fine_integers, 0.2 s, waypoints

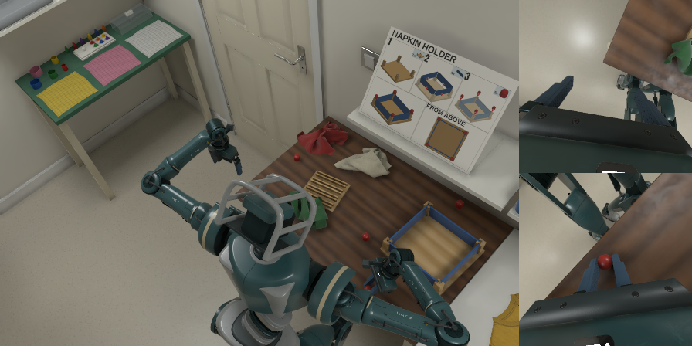R 225 -243 781, -33 33 -88, 71 71 0, 26. L 310 420 959, 0 1 -100, 0 -100 -1, 110. Base. Camera -430 -529 2369, 43 45 -78, 59 -80 -14
22521,-24303,78053,-10281,-24720,-2547,2551,31017,42044,95863,-31366,2,38,11000,0,0,0

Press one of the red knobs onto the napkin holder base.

22521,-24303,78653,-10285,-24721,-2551,68,31017,42046,95863,-31366,0,39,11000,2,1,0
